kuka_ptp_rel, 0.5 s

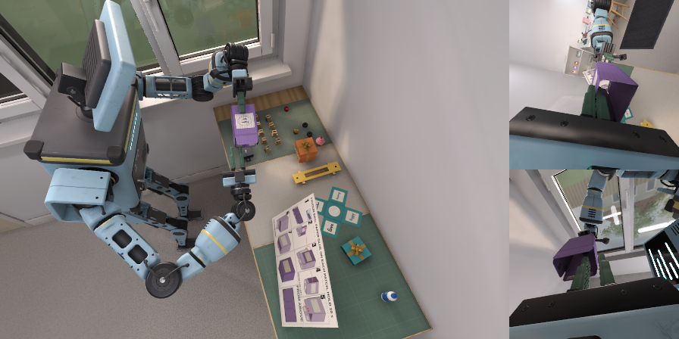R joints 83 50 -75 96 15 52 74, 491 -101 394, -2 93 37, -99 -7 11, 17. L joints 82 11 -21 88 -89 87 -112, 527 9 469, 1 -93 -36, -12 36 -93, 0. Torso joints 471. Base. Camera 559 -600 1142, -1 49 -87, 99 -8 -6

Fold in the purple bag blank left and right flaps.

R: PTP_REL {A1 1.73, A2 -4.38, A3 -0.43, A4 -8.89, A5 -1.00, A6 4.02, A7 2.50}
R: GRIP(92.6)
L: GRIP(0.0)
